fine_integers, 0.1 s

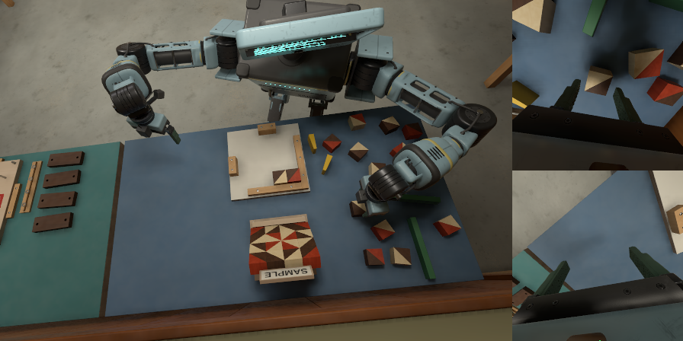R 457 -382 171, -1 0 -100, 0 100 0, 110. L 498 321 71, -1 -1 -100, 94 35 -1, 61. Base. Camera 795 122 937, -35 -18 -92, -27 96 -9
45707,-38151,17132,-11,-31277,7,11000,49803,32118,7111,17898,25798,-188,6101,0,0,0

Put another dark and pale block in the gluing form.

45729,-38145,17113,-10,-31278,9,11000,49862,32023,5861,18067,25681,-188,6101,-15,1,0
